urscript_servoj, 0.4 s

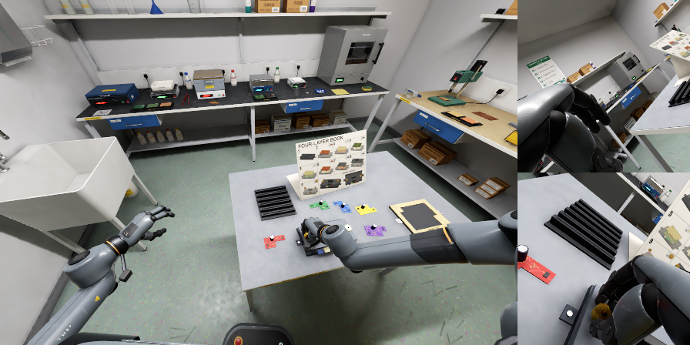R joints 61 66 -118 111 -10 -39 118, 466 -184 57, 0 2 -100, 98 19 0, 17, tips 17 30 123, 25 64 124, 6 64 123, -14 43 57. L joints -35 42 2 102 -33 28 66, 438 361 172, 59 -27 -77, -69 32 -64, 46, tips 17 -15 123, 26 -78 125, 6 -78 125, -13 -40 67. Torso joints 843. Base. Head 3 45. Camera 131 3 750, 71 3 -70, 5 -100 0
servoj([1.0725, 1.1498, -2.0651, 1.9294, -0.1707, -0.6776, 2.0530]) # right
rq_move(209) # right
set_thumb([0.017, 0.030, 0.123]) # right
set_index([0.025, 0.064, 0.124]) # right
set_middle([0.006, 0.064, 0.123]) # right
set_ring([-0.014, 0.043, 0.057]) # right
servoj([-0.6037, 0.7273, 0.0278, 1.7832, -0.5770, 0.4971, 1.1434]) # left
rq_move(132) # left
set_thumb([0.017, -0.015, 0.123]) # left
set_index([0.026, -0.078, 0.125]) # left
set_middle([0.006, -0.078, 0.125]) # left
set_ring([-0.013, -0.040, 0.067]) # left
set_torso([0.843])
set_base([0.000, 0.000, 0.0000])
set_head([0.0474, 0.7793])

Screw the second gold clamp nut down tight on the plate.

servoj([0.9936, 0.9292, -1.8814, 1.9592, 0.3413, -1.3684, 2.4564]) # right
rq_move(247) # right
set_thumb([0.021, 0.059, 0.110]) # right
set_index([0.024, 0.051, 0.119]) # right
set_middle([0.006, 0.051, 0.117]) # right
set_ring([-0.013, 0.043, 0.057]) # right
servoj([-0.6026, 0.7266, 0.0266, 1.7814, -0.5772, 0.4974, 1.1425]) # left
set_ring([-0.013, -0.041, 0.066]) # left
set_base([0.000, 0.000, 0.0009])
set_head([0.0451, 0.7793])
